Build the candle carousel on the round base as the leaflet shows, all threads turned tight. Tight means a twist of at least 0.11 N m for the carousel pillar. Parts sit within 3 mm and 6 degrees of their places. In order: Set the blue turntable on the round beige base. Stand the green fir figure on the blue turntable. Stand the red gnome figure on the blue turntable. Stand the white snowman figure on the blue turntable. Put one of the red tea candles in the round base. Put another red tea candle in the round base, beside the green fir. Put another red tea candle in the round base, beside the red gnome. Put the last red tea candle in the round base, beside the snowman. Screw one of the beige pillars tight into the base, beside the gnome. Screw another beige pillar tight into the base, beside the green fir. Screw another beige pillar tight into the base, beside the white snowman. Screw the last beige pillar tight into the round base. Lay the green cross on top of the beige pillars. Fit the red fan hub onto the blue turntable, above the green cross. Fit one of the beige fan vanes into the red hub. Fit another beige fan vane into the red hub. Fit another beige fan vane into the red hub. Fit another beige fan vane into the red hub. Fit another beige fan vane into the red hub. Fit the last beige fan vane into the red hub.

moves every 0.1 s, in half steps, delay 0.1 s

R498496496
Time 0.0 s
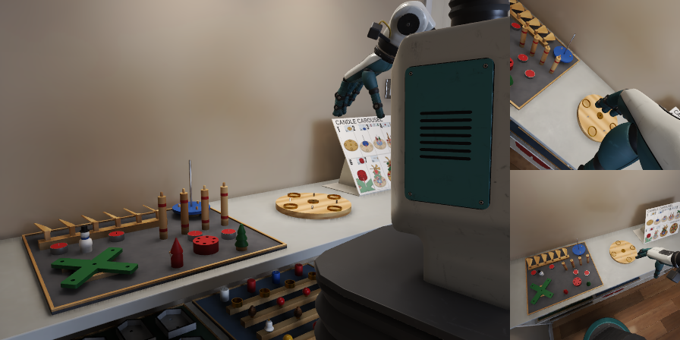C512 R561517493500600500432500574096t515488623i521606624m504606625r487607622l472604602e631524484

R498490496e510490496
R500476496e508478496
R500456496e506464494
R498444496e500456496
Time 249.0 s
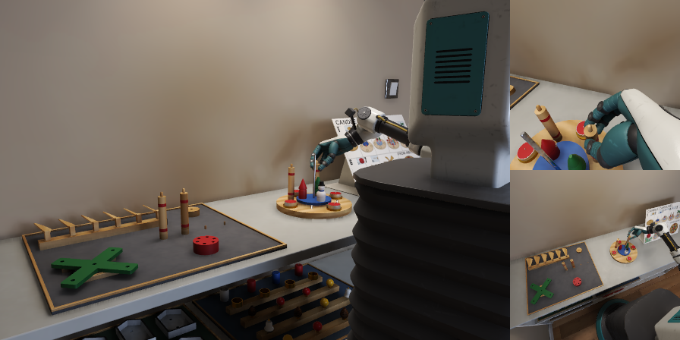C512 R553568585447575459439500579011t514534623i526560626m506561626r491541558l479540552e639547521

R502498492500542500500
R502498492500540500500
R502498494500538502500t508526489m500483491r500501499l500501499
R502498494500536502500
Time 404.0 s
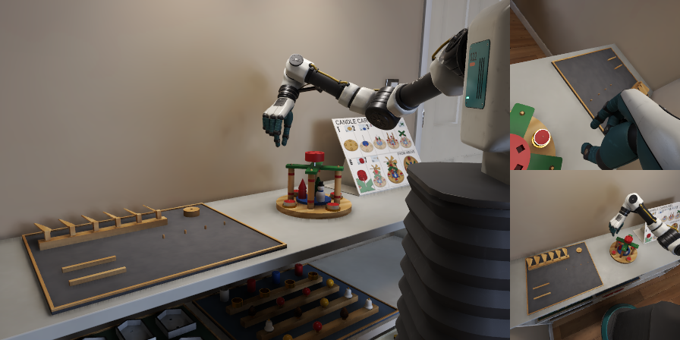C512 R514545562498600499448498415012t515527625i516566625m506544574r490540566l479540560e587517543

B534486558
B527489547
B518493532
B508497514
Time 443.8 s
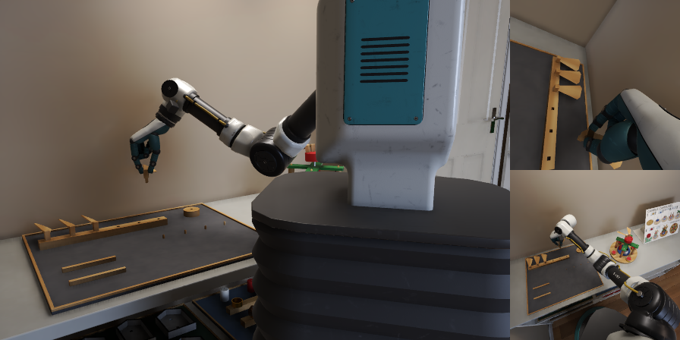C512 R426556526500600499400500493000t515536625i516559626m507544567r490541559l478540553e512540493

R548436548500542500500
R550438548500542500500
R550436548502542500500
R549436550502542500500
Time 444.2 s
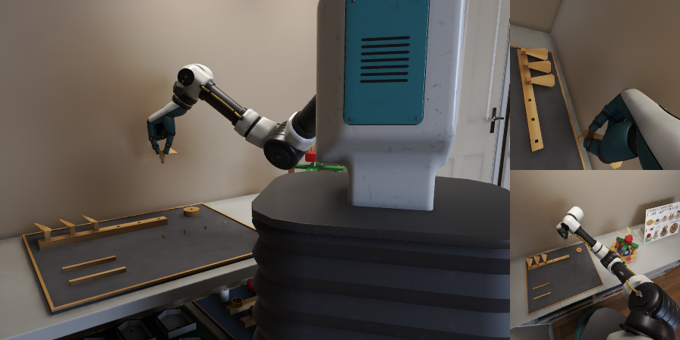C512 R436544536499600499402500522000t515536625i516559626m507544567r490541559l478540553e520537501

R546440546502538498500
R540450536500532500500
R527464525500522500500
R513480511
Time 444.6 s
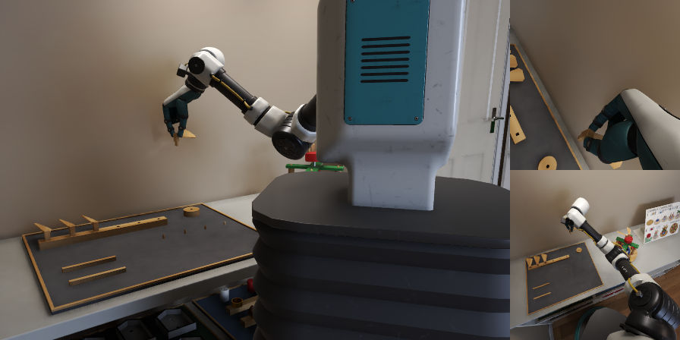C512 R444534545499600500411500545000t515536625i516559626m507544567r490541559l478540553e526532508

hold
hold
hold
R502496496
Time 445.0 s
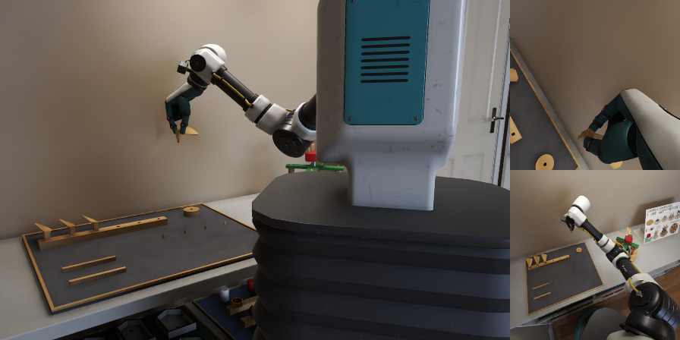C512 R445532546500600500412500547000t515536625i516559626m507544567r490541559l478540553e526531509

B499500497
B497499487
B494498472
B490497458
B487497446
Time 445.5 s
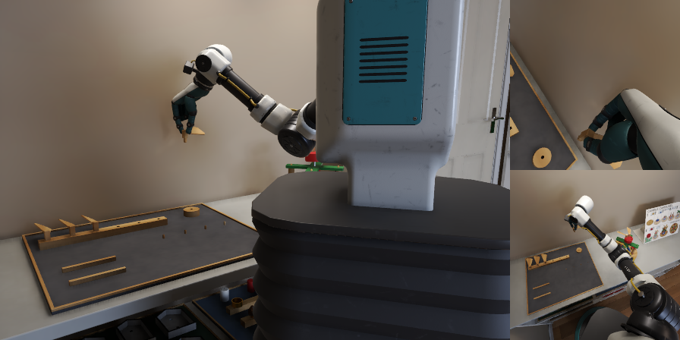C512 R452532550500600500414500551000t515536625i516559626m507544567r490541559l478540553e532531509

B485496437
B483496429
B482496425
B483496426
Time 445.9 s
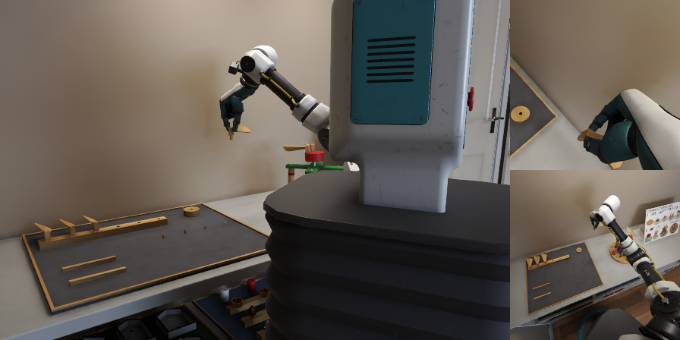C512 R482532562500600500423500563000t515536625i516559626m507544567r490541559l478540553e559531509

B483496429
B484496434
B487496443
B490497454
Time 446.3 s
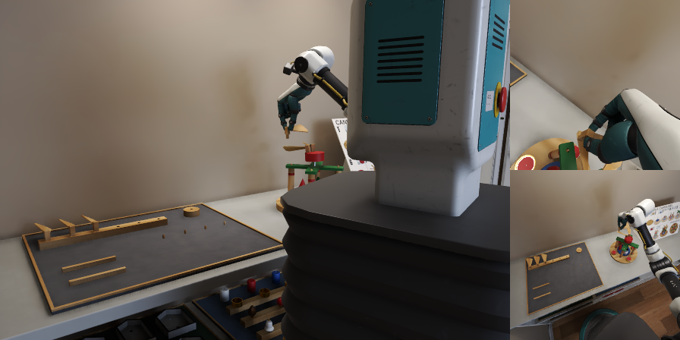C512 R531532570499600500440500580000t515536625i516559626m507544567r490541559l478540553e589531502

B493498469
Rt502507498i501492497 B496499484
R496498500500500498500
R496498500
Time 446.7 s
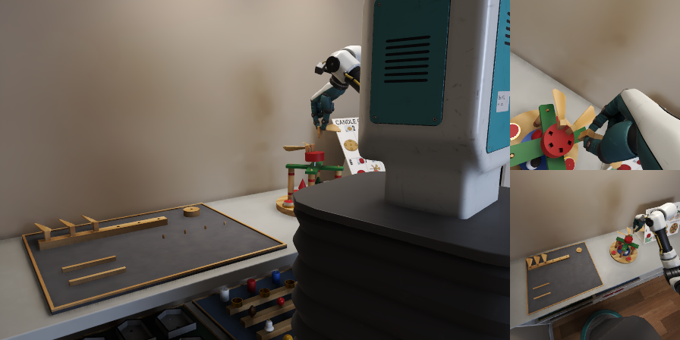C512 R552532570499600500448499586000t515536625i516559626m507544567r490541559l478540553e603531497

hold
hold
hold
R502498496
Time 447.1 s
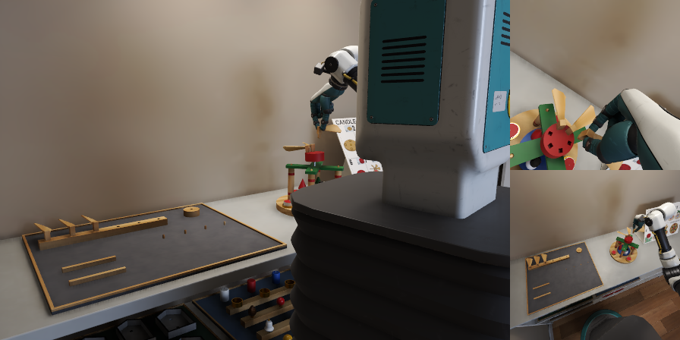C512 R551532570500600500448500586000t516535625i516558626m507544567r490541559l478540553e602531497

R500516496
R500536496498500498500
R500544496
R500538498498500500500
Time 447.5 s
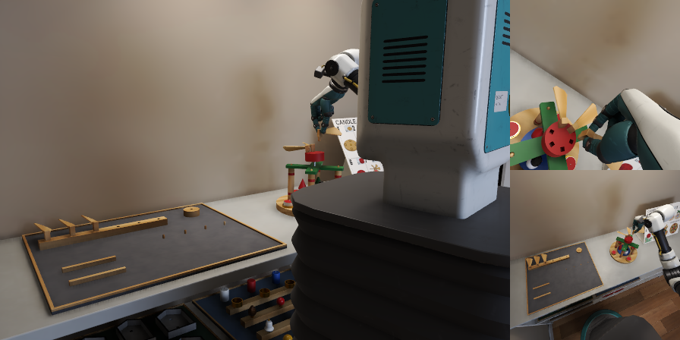C512 R552536570500600499448501586000t516535625i516558626m507544567r490541559l478540553e603532496

R502524498
Rt500508498i501493498
hold
hold
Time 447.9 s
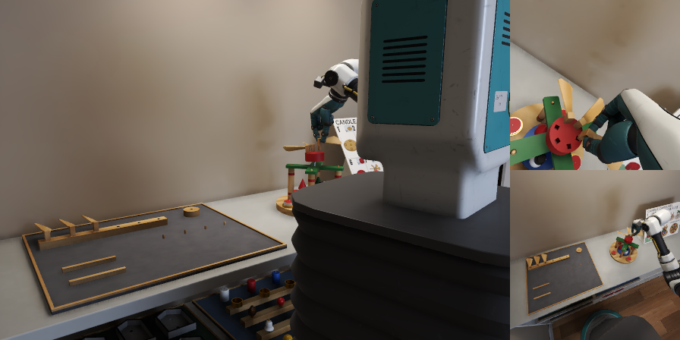C512 R552542570500600498448502586000t516536625i516558626m507544567r490541559l478540553e604534494

R496496498500492494500
R494498498498484490500
R492498498498480490500
R494498498498482492500
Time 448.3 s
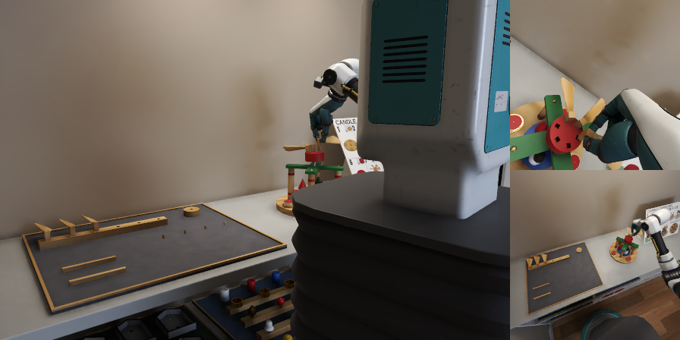C512 R552542570504600498444504583000t516536625i516559626m507544567r490541559l478540553e602534495

R496496498498488494500
hold
hold
hold
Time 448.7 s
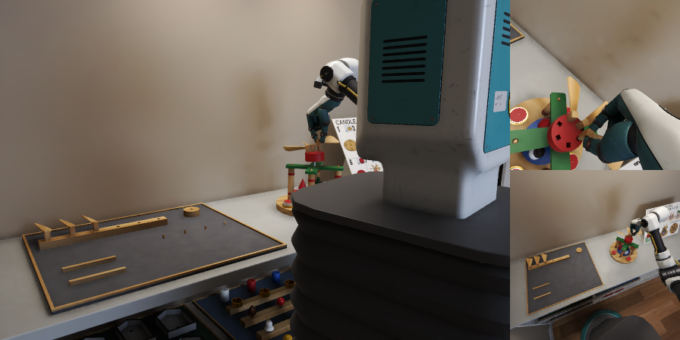C512 R551542571508600496437508577000t516536625i516559626m507544567r490541559l478540553e598533496

R502496496502502502500
R502498496502502504500
hold
R502500496
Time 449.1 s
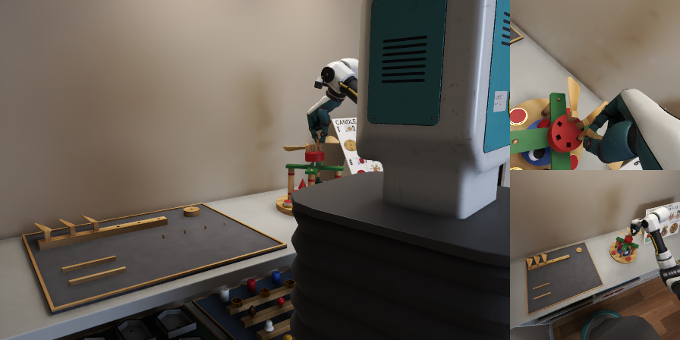C512 R551542571507600497438506578000t516536625i516559626m507544567r490541559l478540553e600534496

R502500496
R500502498
R500502498
R500502496
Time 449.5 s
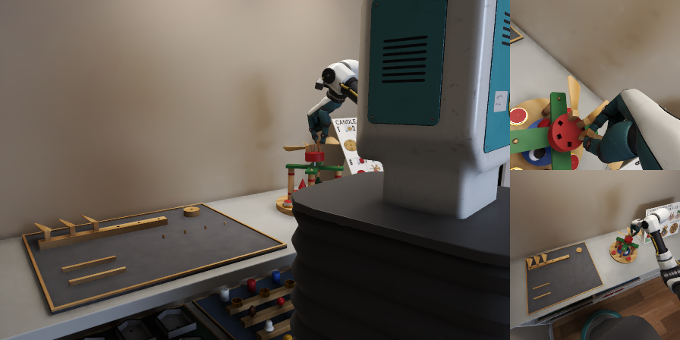C512 R551543571506600497438506578000t516536625i516559626m507544567r490541559l478540553e601534495

hold
hold
R500496498t499507498
hold
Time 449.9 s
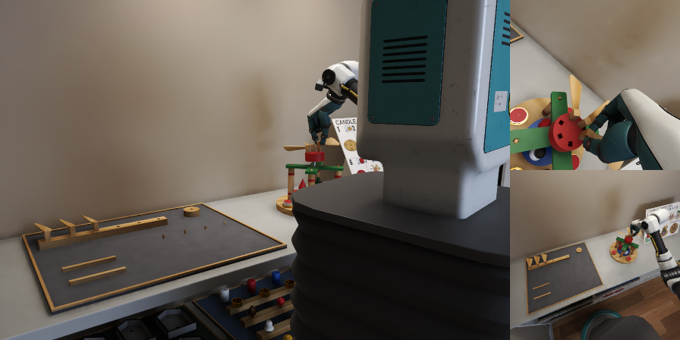C512 R551544570506600497438506578000t516536625i516559626m507544567r490541559l478540553e601534495

hold
R500502496
R500508496
R502510496
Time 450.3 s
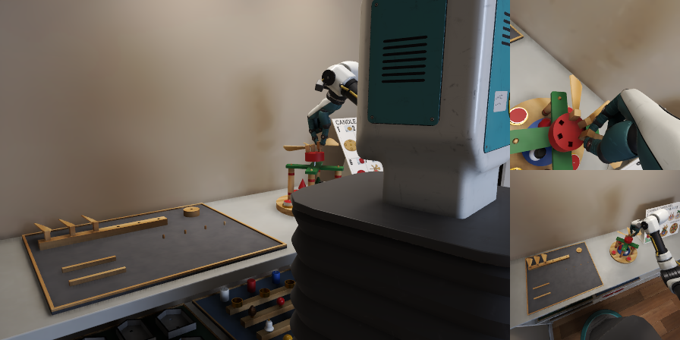C512 R551544570506600497438506578000t515536625i516559626m507544567r490541559l478540553e601534495

R500510496t501505498i501494498
R500506496t500502500i500498500
Rt500499500i500501500
Rt500497500i500503500
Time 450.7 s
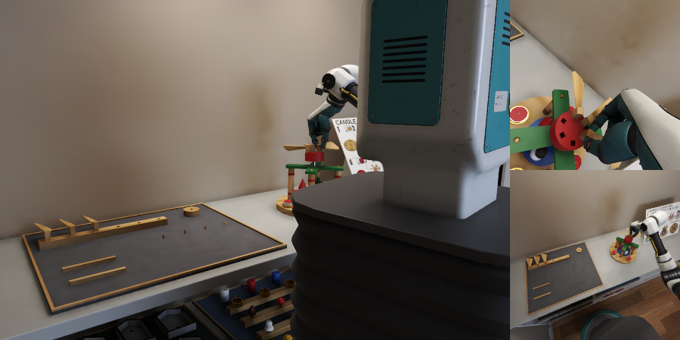C512 R551547570506600497438506578001t515535625i516559626m507544567r490541559l478540553e602535494

Rt500495500i499505500
Rt500495499i499505499m500500502r500500502l500499502
Rt500497499i499504499m500500505r501498503l500499504
Rt501500500i500502500r501498504
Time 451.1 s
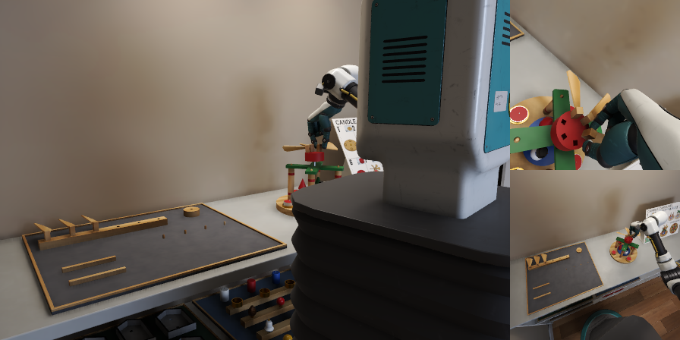C512 R551547570506600497438506578007t515531625i515563626m507544567r490541559l478540554e602535494

Rt500501500i500499500m499500505r500499503l501500504
R500494498500492500500m499500502l501500502
R498494500500482500500i500498500m500500502r500500502
R496494502500470500500r500500502l500500501
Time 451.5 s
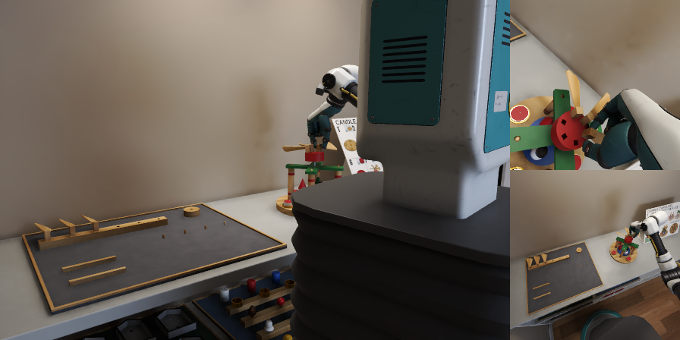C512 R551547570507600497435506576008t515531624i515564625m506543573r490539564l479539559e602535494

R494494502500464500500
R492496502500460500500m500500501r500501501
R492496500502460502500
R492496500502460502500
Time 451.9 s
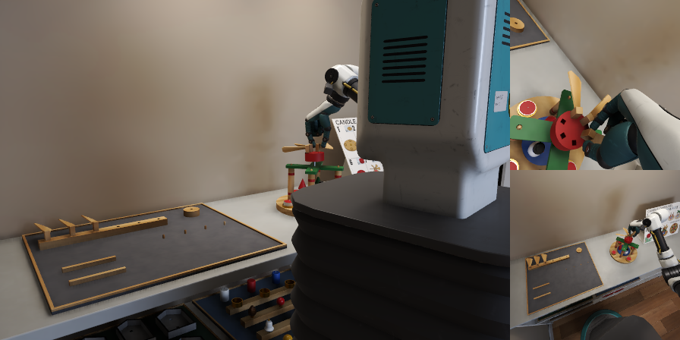C512 R550547572507600499419507558007t515531624i515563625m507543574r490540566l479539560e601532497

R494494500500460500500
R492494498500460500500
R492496498500460500500
R492496498500460500500
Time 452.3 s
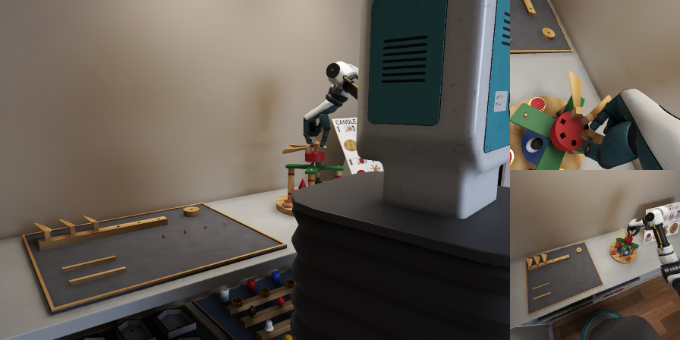C512 R549546572507600501406506533007t515531624i515563625m507543574r490540566l479539560e599529499

R492496498500460500500
R492496496500462500500
R492496496500462500500
R494496496500468500500
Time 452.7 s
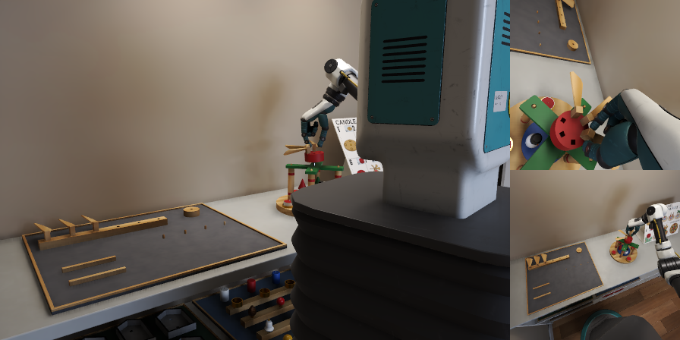C512 R547547572506600503400506507007t515531624i515563625m507543574r490540566l479539560e593525502

R496496496500476500500t500497500i500502500
R498496498500488500500
R498494502
R500494506
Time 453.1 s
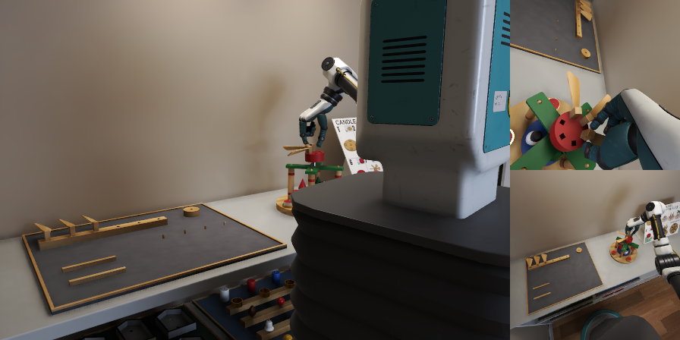C512 R546547573506600503400506492010t515529624i515564625m507543574r490540566l479539560e588522504

R500492506502500500500
hold
hold
hold
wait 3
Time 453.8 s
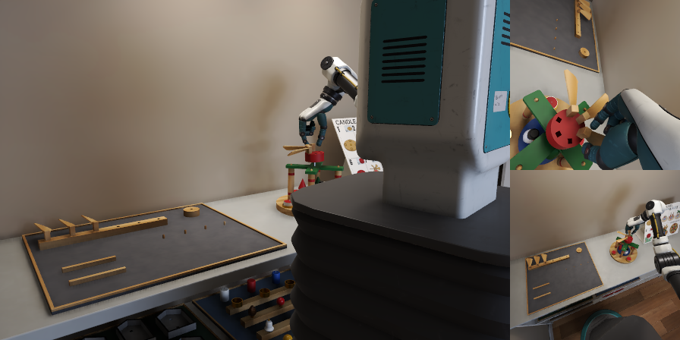C512 R546546574506600504400506492011t515528624i515565625m507543574r490540566l479539560e586520504

R502496496
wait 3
R500476496
R496460494t501499500i500502500
R477452485498506502500
R459460474494512504500
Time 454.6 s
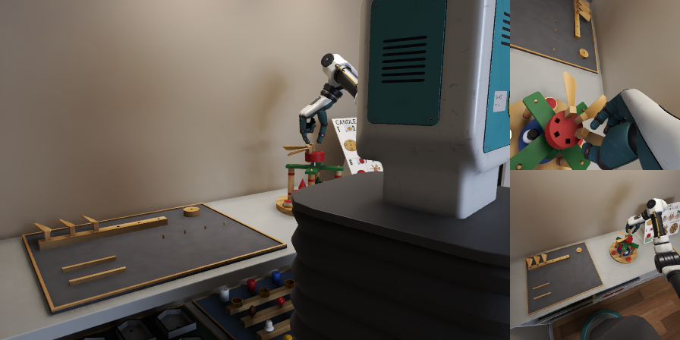C512 R546543574506600504400506492011t515528624i515565625m507543574r490540566l479539560e586519505

R452472470494512504500
R461484474496510504500
R477492483
R492494490498504502500
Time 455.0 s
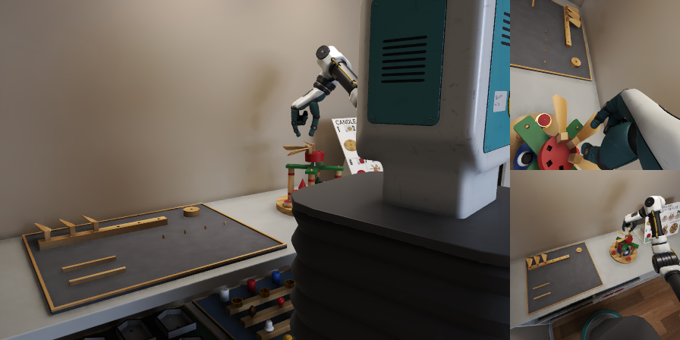C512 R538537570503600501400503499013t515527624i515566625m507543574r490540566l479539560e584520504

hold
hold
hold
B501500503
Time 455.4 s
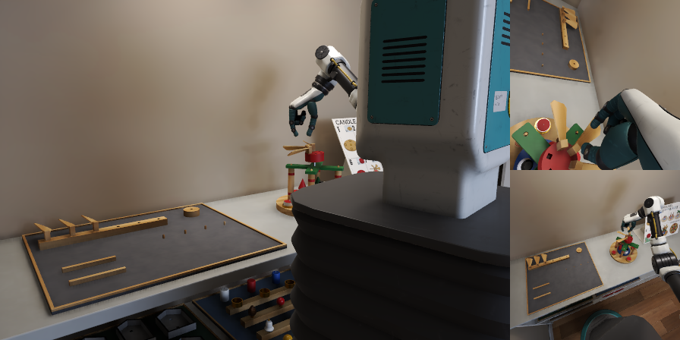C512 R537537569502600500400502501013t515527624i515566625m507543574r490540566l479539560e584521504

B503502511
B505504523
B508506536
B511508547
